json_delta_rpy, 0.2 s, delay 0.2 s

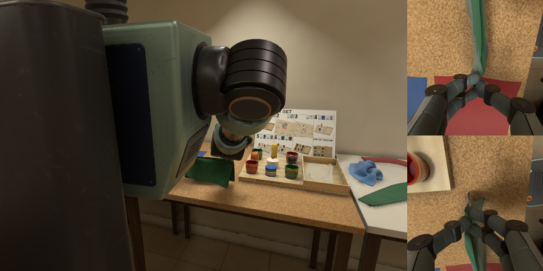R 627 -97 132, -2 1 -100, -100 8 2, 0, tips 0 -15 144, 12 1 145, -12 -2 145. L 641 100 133, 2 -1 -100, -100 7 -2, 0, tips 0 9 146, 12 -1 147, -12 -2 146. Base. Camera -313 -274 510, 92 28 -28, 29 -96 -2

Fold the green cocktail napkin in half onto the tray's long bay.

{"right": {"position": {"x": 0.6, "y": 0.3, "z": 5.0}}, "left": {"position": {"x": 0.1, "y": 0.3, "z": 5.1}}}
